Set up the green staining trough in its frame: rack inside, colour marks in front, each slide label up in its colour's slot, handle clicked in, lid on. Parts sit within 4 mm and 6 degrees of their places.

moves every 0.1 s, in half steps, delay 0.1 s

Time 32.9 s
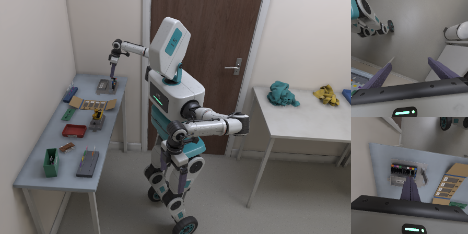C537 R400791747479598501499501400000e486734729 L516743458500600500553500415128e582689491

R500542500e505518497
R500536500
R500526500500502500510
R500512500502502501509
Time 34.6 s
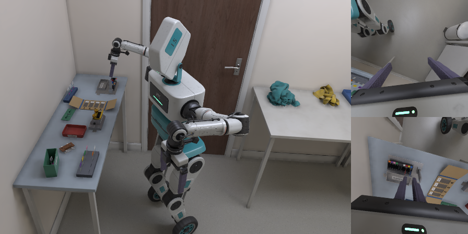C537 R400786740479598499511501401019e487734729 L516743458500600500553500415128e582689491

R498498399498476499500e498506499
R497500393498474499500e494502500
R496500391498474499500e487502501
R498502391498474499500e479502500
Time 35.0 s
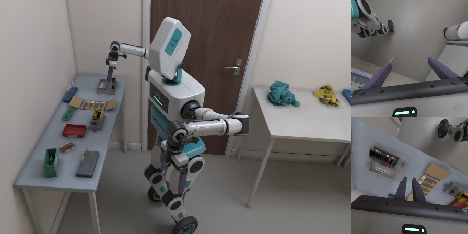C537 R399785718479598495529501404019e486735729 L516743458500600500553500415128e581690492

R497502393498474499500e473500501
R497500393498474499500
R497498393498474499500
R497500393500474500500
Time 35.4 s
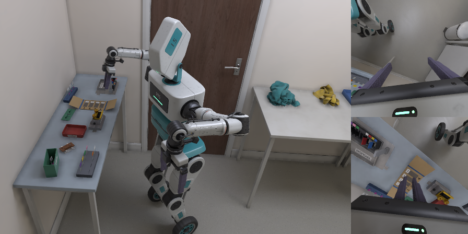C537 R398785694481598491548501412019e480734729 L516743458500600500553500415128e582689491

R497502393500474500500e438496493
R498500391498474499500
R497498393498474499500
R497500393498474499500
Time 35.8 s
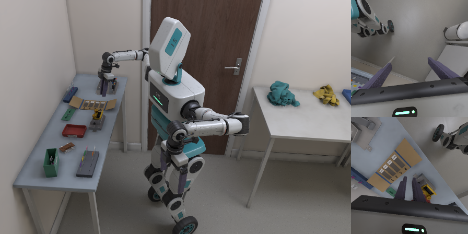C537 R398785670483598488564501424019e467732728 L516743458500600500553500415128e582689491

R498502391498474499500
R497500393498474499500
R497500393500474500500
R497500393500474500500
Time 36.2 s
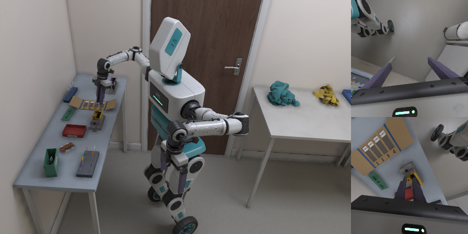C537 R398785646487598485578501438019e448728722 L516743458500600500553500415128e581689492

R497498393498474499500
R497498393498476499500
R497500393498476499500e426484425
R497500393498474501500e433482421
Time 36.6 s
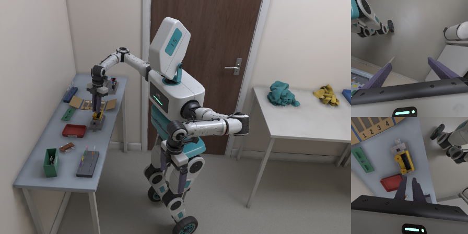C537 R397785622491598482589500454019e428725707 L516743458500600500553500415128e581689492

R499498396498474501500e441484416
R499500394498474499500
R499502394500474500500
R497500393499474502500
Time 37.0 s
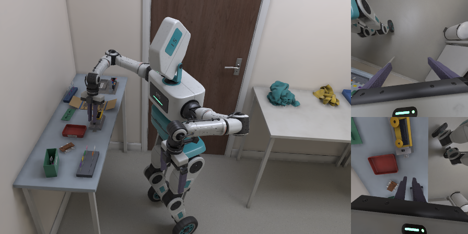C537 R397786598495598481596500473019e414721688 L516743458500600500553500415128e581689492

R497502395498474501500
R499508396498474499500
R498512398498476499500e483498399
R498522406498484501500
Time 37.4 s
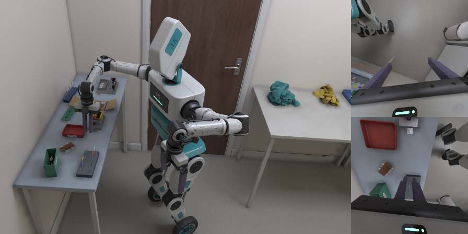C537 R397787574500598480600499493019e406722665 L516743458500600500553500415128e581689492

R497530422
R497534451499498502500
R497530480
R497518495
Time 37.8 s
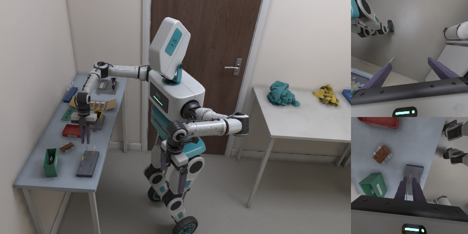C537 R397793560500598480600500499019e405723648 L516743458500600500553500415128e581689492

hold
R500500500
hold
hold
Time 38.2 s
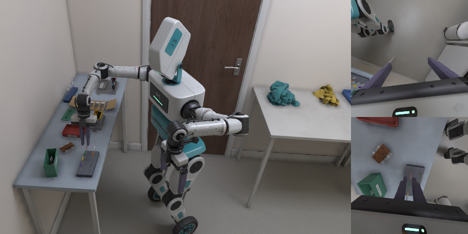C537 R396795559500598480600500499019e405725648 L516743458500600500553500415128e581689492

hold
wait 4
R501512502
R501522502
R502526501
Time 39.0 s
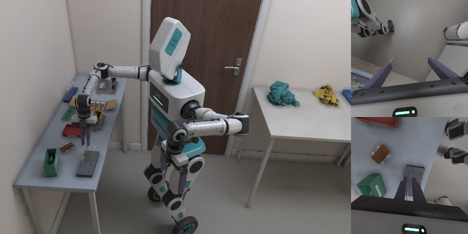C537 R397796560500598480600500499019e405725648 L516743458500600500553500415128e581690491

R501522498
hold
R500504500
R500500500500500500481
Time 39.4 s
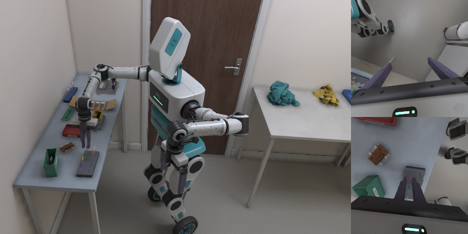C537 R397800560500598480600500499019e405727648 L516743458500600500553500415128e581690492

hold
hold
hold
hold
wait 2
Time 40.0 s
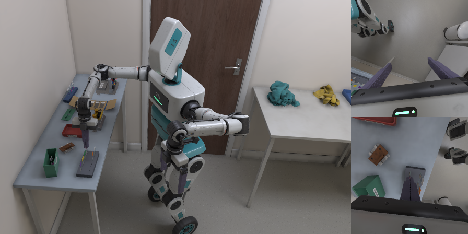C537 R397800560500598480600500499000e405727648 L516743458500600500553500415128e581690492

hold
R500482500
R500462500
R500440500500506500500e501470504
R499424502500514500500e502458501
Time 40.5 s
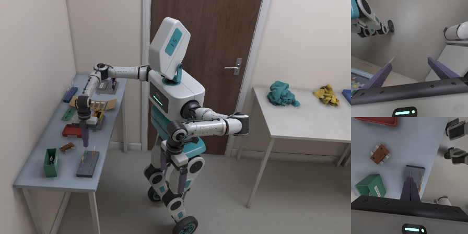C537 R397797560500598480600500499000e405726648 L516743458500600500553500415128e581689492

R499418502500518500500e503458503
R500422508501518498500e504462507
R499434531501518498500
R499452560500518500500
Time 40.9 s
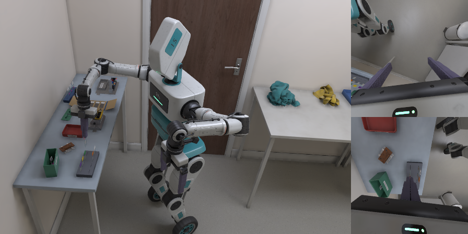C537 R396779560497598479599500487000e406717649 L516743458500600500553500415128e581689492

R501468585500520500500
R502480601500522500500
R503488605502522499500
R503496607502522499500e526504599
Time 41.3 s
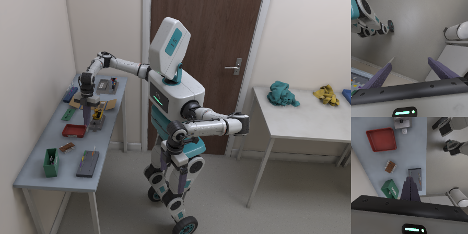C537 R397770578493598480596500471000e407714666 L516743458500600500553500415128e581690491

R502500609501522498500e534506599
R502500609501522498500
R502500609502522499500
R500502608502522501500
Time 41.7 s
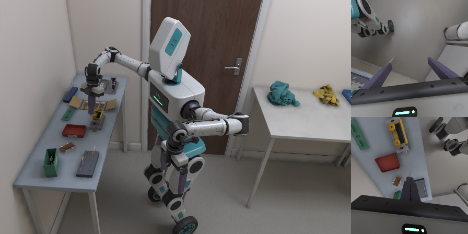C537 R397770602491598481589500455000e415716688 L516743458500600500553500415128e581690491

R500502608502524501500
R502500609502524499500
R502500609502522499500
R502500609502522499500
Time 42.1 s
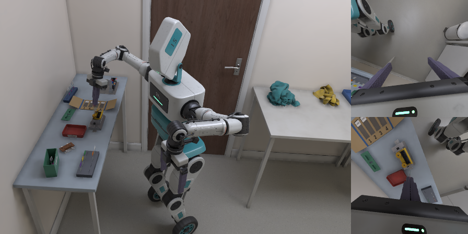C537 R397770626487598483580500440000e428722707 L516743458500600500553500415128e581690491

R502500609501522498500
R503500607500522500500
R503502607502524501500e576534538
R502500609502524499500
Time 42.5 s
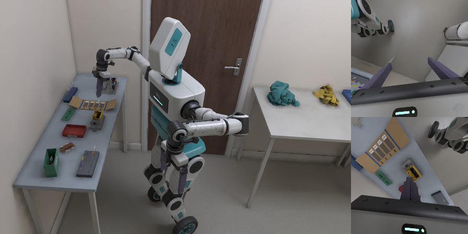C537 R398770650485598485568500427000e446728721 L516743458500600500553500415128e581690491

R500500608502522499500
R502502609502522501500
R503500607502524501500
R502500609502524501500e566496515
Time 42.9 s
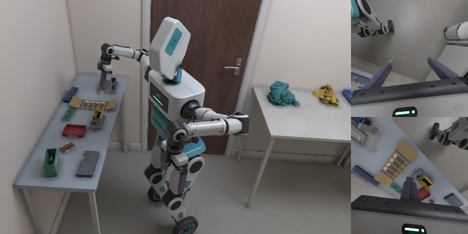C537 R398770675483598489554500416000e462735727 L516743458500600500553500415128e582689491

R500500608502522501500e561480511
R502500609502522499500e557474510
R502500609502524501500e548480506
R500498608502524501500e537496502
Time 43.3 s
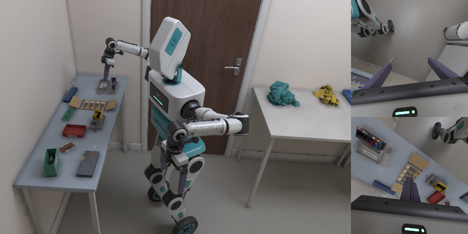C537 R399770699481598492538500408000e476732729 L516743458500600500553500415128e581690492

R501498606502524501500e525498501
R502502609502524501500e516496501
R502502609502522501500e508498500
R502502609502522501500
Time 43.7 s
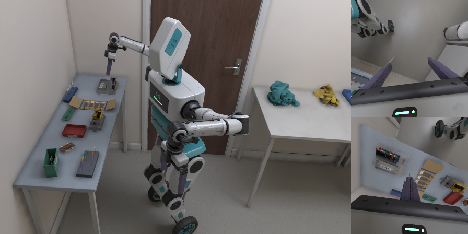C537 R399770723480598496521500402000e482731730 L516743458500600500553500415128e581690492

R503506607502524501500
R503510607502522501500
R501520598502516501500
R501530585502510501500
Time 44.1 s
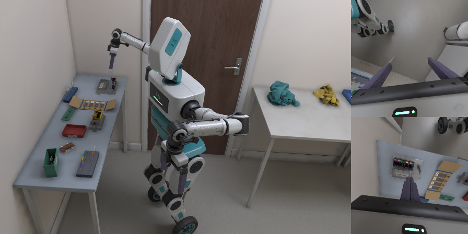C537 R400771748480598499504500400000e482730730 L516743458500600500553500415128e581690492

R498542558
R498552530
R499554512
R499550502
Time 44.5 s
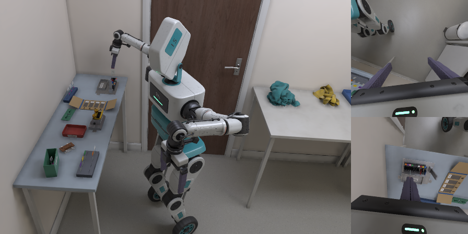C537 R400780761480598500500500400000e480730730 L516743458500600500553500415128e581690492

R499536498
R499518498
R500506500
hold
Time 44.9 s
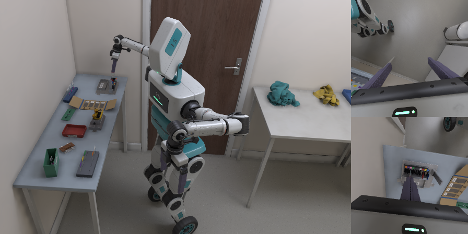C537 R400788761479598501500501400000e481733730 L516743458500600500553500415128e581690492

hold
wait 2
R501506498500502500500
R502510499e502512499
R502516501
